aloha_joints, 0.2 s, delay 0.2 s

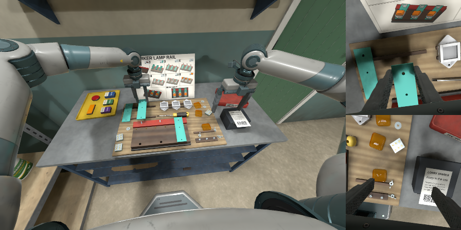R joints 89 61 -82 119 93 -96 59, 514 -331 150, 0 0 -100, 0 -100 0, 128. L joints 101 23 -110 83 -78 75 -123, 684 117 100, 1 0 -100, -1 -100 0, 47. Torso joints 637. Base. Camera 133 -10 579, 65 -7 -76, -11 -99 0
[1.762, 0.393, -1.927, 1.448, -1.367, 1.312, -2.149, 0.37, 1.551, 1.066, -1.432, 2.082, 1.617, -1.676, 1.021, 1.00, 0.637, 0.000, 0.000, 0.000]

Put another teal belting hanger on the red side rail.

[1.798, 0.351, -1.923, 1.722, -1.398, 1.273, -1.840, 0.29, 1.550, 1.065, -1.432, 2.082, 1.616, -1.676, 1.021, 1.00, 0.637, 0.000, 0.000, 0.001]
